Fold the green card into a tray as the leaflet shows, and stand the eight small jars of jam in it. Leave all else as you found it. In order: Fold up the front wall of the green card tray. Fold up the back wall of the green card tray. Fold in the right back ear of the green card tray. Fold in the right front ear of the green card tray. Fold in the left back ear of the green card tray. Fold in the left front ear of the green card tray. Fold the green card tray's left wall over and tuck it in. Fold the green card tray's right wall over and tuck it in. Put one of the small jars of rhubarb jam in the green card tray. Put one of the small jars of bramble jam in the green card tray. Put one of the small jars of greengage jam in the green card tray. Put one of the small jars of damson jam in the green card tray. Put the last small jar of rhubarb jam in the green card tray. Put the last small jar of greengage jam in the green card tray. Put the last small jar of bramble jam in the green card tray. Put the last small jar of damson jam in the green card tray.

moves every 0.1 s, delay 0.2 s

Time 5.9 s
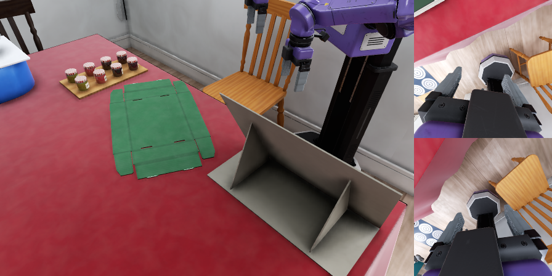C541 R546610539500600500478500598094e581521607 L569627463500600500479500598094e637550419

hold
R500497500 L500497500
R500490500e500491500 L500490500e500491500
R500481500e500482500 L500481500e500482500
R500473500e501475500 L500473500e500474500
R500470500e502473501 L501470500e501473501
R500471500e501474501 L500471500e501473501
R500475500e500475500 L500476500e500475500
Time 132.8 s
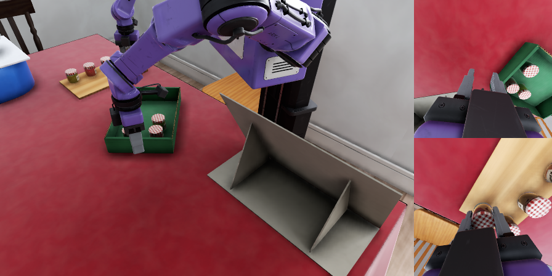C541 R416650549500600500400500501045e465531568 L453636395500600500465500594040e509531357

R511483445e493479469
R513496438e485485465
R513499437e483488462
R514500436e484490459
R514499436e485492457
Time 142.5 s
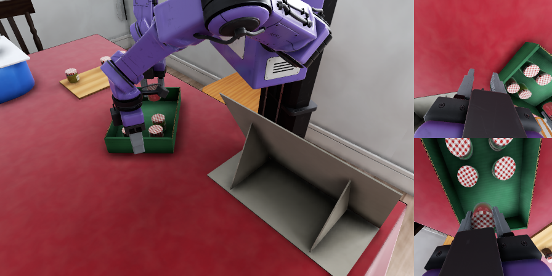C541 R455643464500600501400500501044e466512497 L453636395500600500465500594040e509531357

R501533500499500500515
R500518500
hold
R500501500
hold
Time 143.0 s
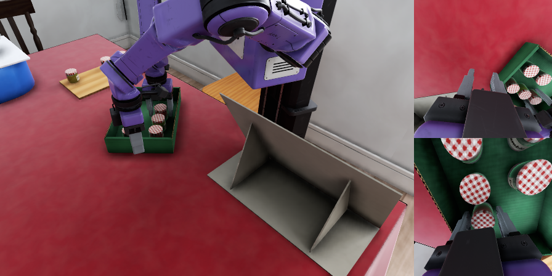C541 R459659461501600500400501501059e464523481 L453636395500600500465500594040e509531357

hold
hold
R500481500
R498463501e502473534
R489453507e498468550
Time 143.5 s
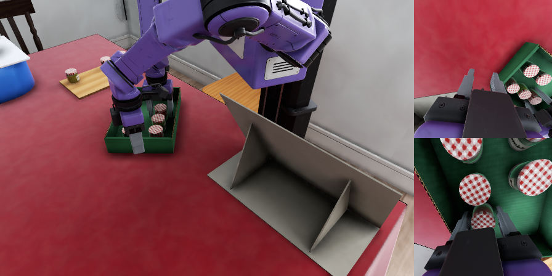C541 R459659461500600500400500501059e464523481 L453636395500600500465500594040e509531357

R478457515e492476557
R464471523e485488555
R453486528e480500550
R447496532e477509546
R446500534
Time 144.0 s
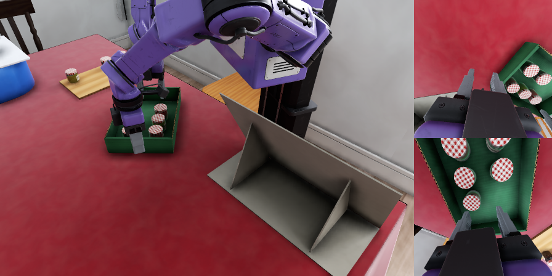C541 R450642467500600500400500501059e463512501 L453636395500600500465500594040e509531357

R446500534
R446499535
R446499534
R445499534
R445500534
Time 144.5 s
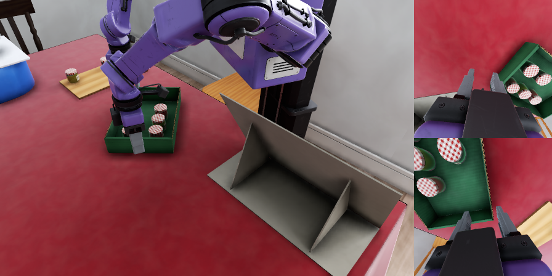C541 R428642480501600500400501501059e453518521 L453636395500600500465500594040e509531357

R445499534
R446499534
R446499533
R446499533e489526517
R446500533e488529514
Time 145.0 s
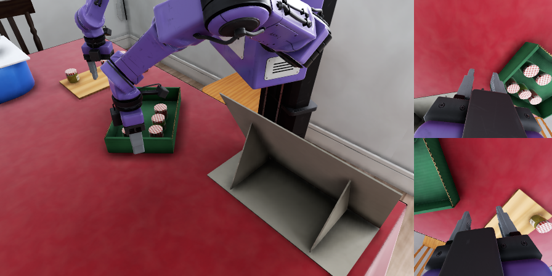C541 R401641496501600500400501501059e448527534 L453636395500600500465500594040e509531357

R445499533
R445499533
R446499533
R448499531
R452499528
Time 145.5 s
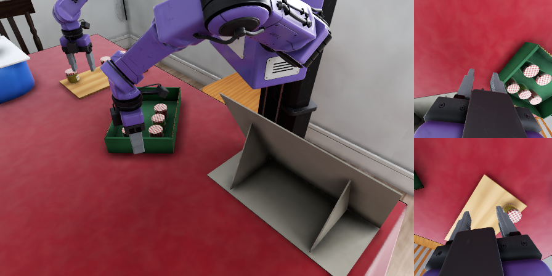C541 R377641511501600500400501501059e443540539 L453636395500600500465500594040e509531357

R459499523
R474500514
hold
hold
hold
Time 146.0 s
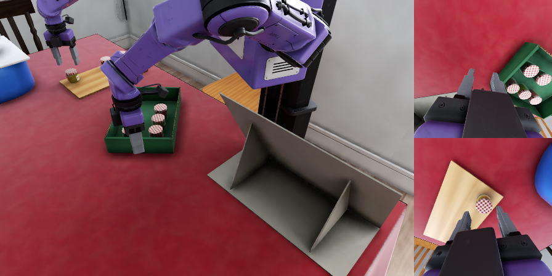C541 R359641522501600500400501501059e437556534 L453636395500600500465500594040e509531357

hold
hold
hold
R499511500
R499523500
R499534500
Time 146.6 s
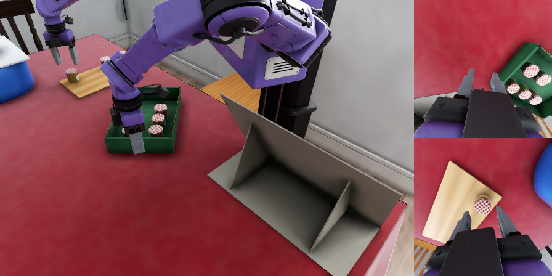C541 R359641522500600500400500501059e437556534 L453636395500600500465500594040e509531357

R499536500
R500532500
R500525500
R500515500
hold
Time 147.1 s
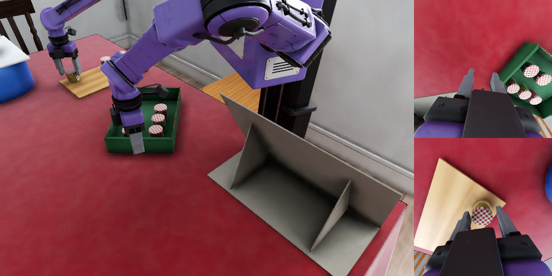C541 R359654522501600500400501501059e436566530 L453636395500600500465500594040e509531357

hold
R500500500500500500460
R500499500500500500460
R500499500500500500460
R500500500500500500490
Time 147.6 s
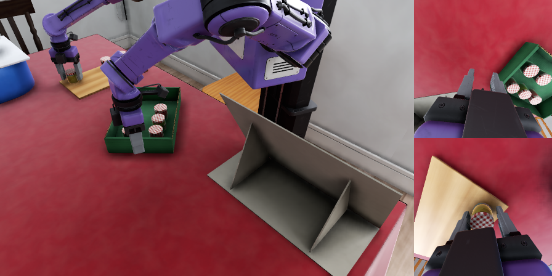C541 R359658522500600500400500501050e436570529 L453636395500600500465500594040e509531357

R501500500500500500490
R501500500500500500490
hold
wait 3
R500480500
R502461499
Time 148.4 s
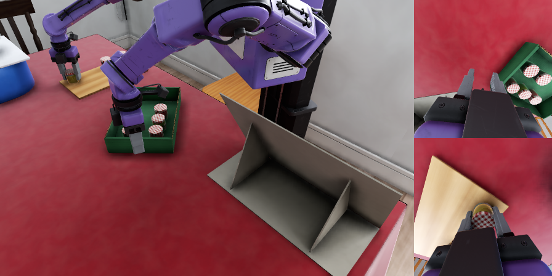C541 R359658522500600500400500501045e436569529 L453636395500600500465500594040e509531357

R511448494
R526451489500500500500
R542466481e518442527
R554483477
R560495474
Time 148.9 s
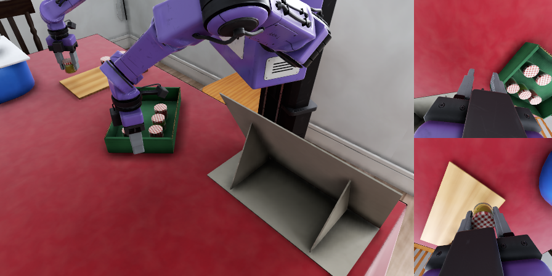C541 R362643520499600500400499501045e438553535 L453636395500600500465500594040e509531357

R562499473
R562499472
R563499472
R562499472
R562500473
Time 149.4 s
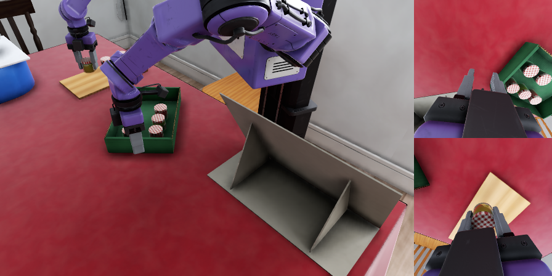C541 R384639511499600500400499501045e446534542 L453636395500600500465500594040e509531357

R562500473e514475486
R562500472e514476483
R562500472
R562500473
R562500473
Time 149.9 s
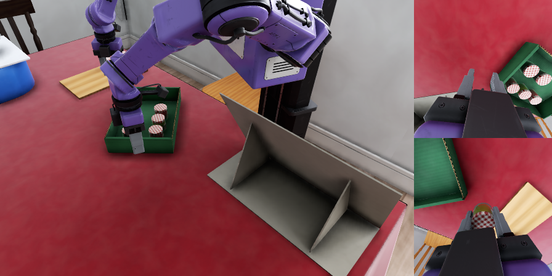C541 R414639497499600500400499501045e453521537 L453636395500600500465500594040e509531357

R561499472
R561499472
R560502473
R555514476
R546528480
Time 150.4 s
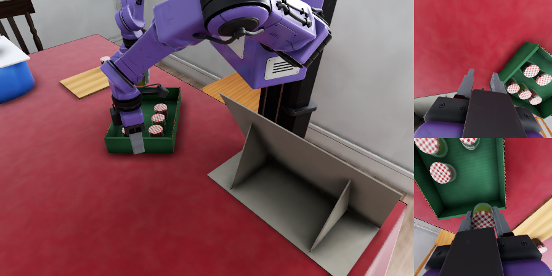C541 R441639484499600500400499501045e461511521 L453636395500600500465500594040e509531357

R530540488
R515545494
R504540498
R501531500499500500515
R500518500
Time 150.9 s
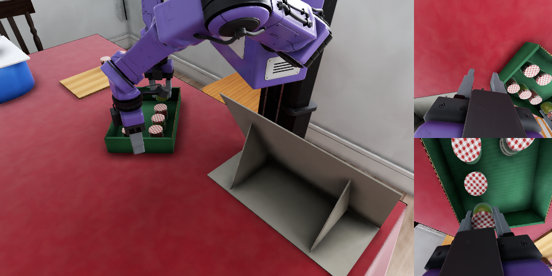C541 R459651477500600501400500501045e465514493 L453636395500600500465500594040e509531357

hold
hold
hold
hold
R500479501
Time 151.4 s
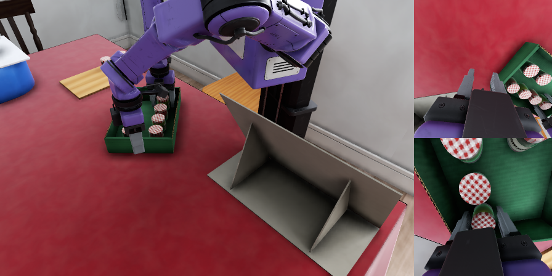C541 R459659477500600500400500501060e464521483 L453636395500600500465500594040e509531357

R498460502
R488451512
R478458524
R465474537e488490580
R457488544e486503573
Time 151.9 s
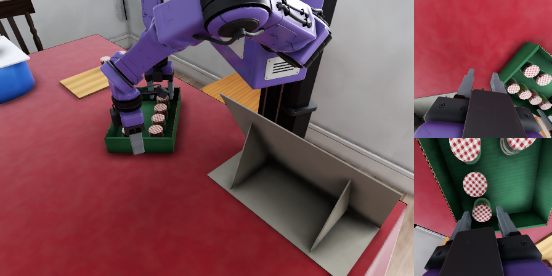C541 R458649478499600500400499501060e465512497 L453636395500600500465500594040e509531357

R453497548e486511566
R452499550501500500500e491514561
R452499551e495516556
R452499551e498518552
R452500551e500520547
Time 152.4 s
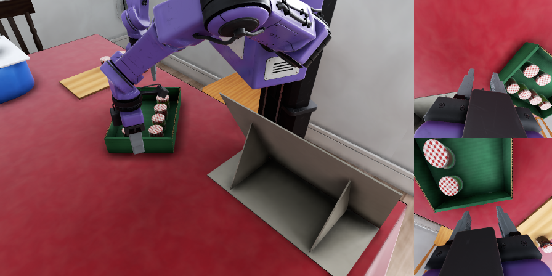C541 R439642496500600499400500501060e460512530 L453636395500600500465500594040e509531357

R452500551e500521542
R452500551e500522537
R452499551e500523533
R452500551e499525528
R452500551e497526523
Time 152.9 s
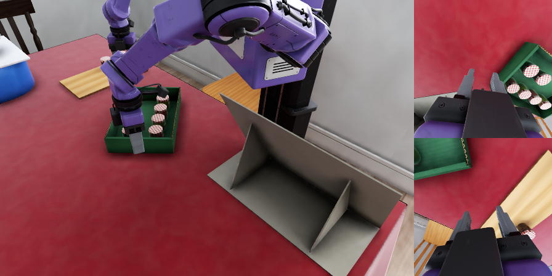C541 R418641518500600499400500501060e460521552 L453636395500600500465500594040e509531357

R451500551e494527518
R452499550e492527514
R457499546e491525509
R464499538e491522505
R477500525
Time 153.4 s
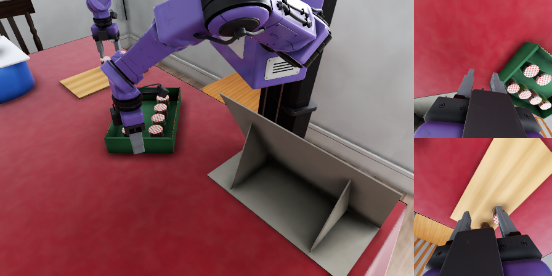C541 R397641540500600499400500501060e458533562 L453636395500600500465500594040e509531357

hold
hold
hold
R498511503
R496523506
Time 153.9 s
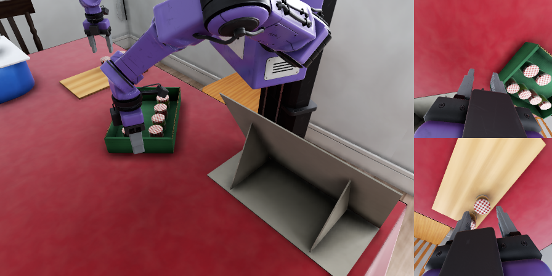C541 R387641550500600500400500501060e456539563 L453636395500600500465500594040e509531357

R497534506
R498536504
R500532501
R500525500
R500515500
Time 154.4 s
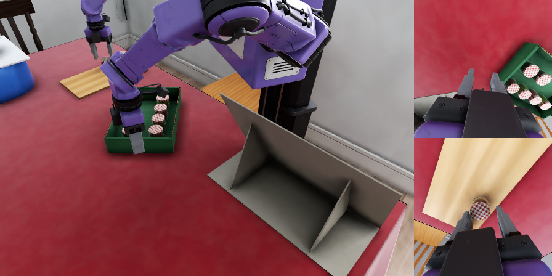C541 R386651552500600500400500501060e452545562 L453636395500600500465500594040e509531357

hold
R500501500
R500500500500500500460
R500500500500500500460
R500500500500500500460
